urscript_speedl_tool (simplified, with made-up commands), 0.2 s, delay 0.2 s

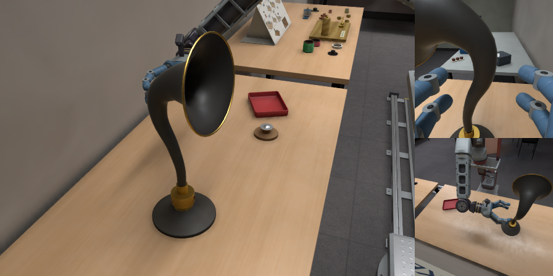R -98 387 789, -23 11 -97, -97 0 23, 80, tips 18 -48 146, 18 48 147, -18 48 147, -18 -48 147. Camera 677, -1 54 84, 100 2 0

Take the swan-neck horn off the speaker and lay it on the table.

speedl(in_tool([0.002, -0.004, 0.002, 0.00, 0.00, 0.00]), a=5)
rq_move(92)
set_thumb([0.000, 0.000, 0.000])
set_index([0.000, 0.000, 0.000])
set_middle([0.000, 0.000, 0.000])
set_ring([0.000, 0.000, 0.000])
